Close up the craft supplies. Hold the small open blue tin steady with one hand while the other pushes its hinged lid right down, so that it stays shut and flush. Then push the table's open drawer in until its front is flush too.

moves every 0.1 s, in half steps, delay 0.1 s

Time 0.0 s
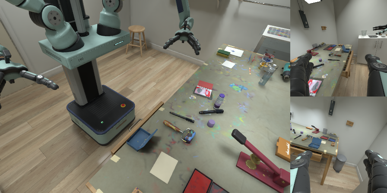C543 R403597351575524438443475422152t500408677i515590678m485590678e344492398 L561597456476519405403503525152t500592677i515409678m485409678e538512555

hold
R507502498501500502500t500504500i500497500m500497500 L498500491502498500500
R516506492505500505500t500507500i500493500m500493500 L498502477504496499500
R536512480510500509500t500510500i500490500m500490500 L494506451509492498500
R558518473515502514500t500510500i500489500m500489500 L489508427513488497500
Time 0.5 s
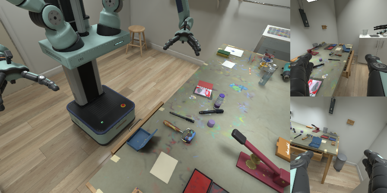C543 R405598350574527439444476421149t500414677i515585679m485585679e346491398 L560598452478521405403503523152t500592677i515409678m485409678e538511553

R573524471520502517500t500509500i500490500m500490500 L484510407518486494500
R579526472522502520500t500507500i500490500m500490500 L483512401520484495500
R580526475520502519500t500506499i500497499m500497499 L484512399520482495500
R583526479520502519500t500505499i500497499m500497499 L484512399520482495500
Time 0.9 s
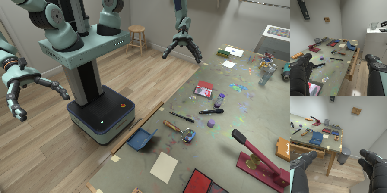C543 R421604344569544443446480418125t500425677i515572679m485572679e356487398 L557601432488533406401504514152t500592677i515409678m485409678e535507542

R582528483520502519500t500499500i500498500m500498500 L484512399520482495500
R584528486520502519500t500510502i500487501m500487501 L484510399520482495500
R582530491520502519500t500499500i500499500m500499500 L484512399522482493500
R581530495518502519500t500501500i500499500m500499500e554506482 L486512400522480493500
